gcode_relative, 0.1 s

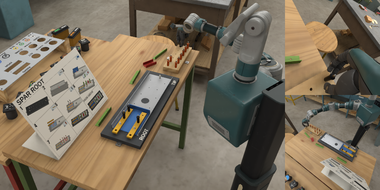R 762 -357 58, 4 -2 -100, 91 -41 4, 24, tips 15 27 125, 24 66 125, 7 67 125, -10 41 66, -21 39 60. Base. Camera -437 768 1013, 63 -44 -64, -58 -82 0

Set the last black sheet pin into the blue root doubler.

G91 G1 X0.0 Y0.0 Z0.0 A0.0 B0.0 C0.0 S18.4
M100 (thumb) 0.0 5.4 0.4
M100 (index) 0.0 -5.4 -0.5
M100 (middle) -0.1 -5.2 -0.3
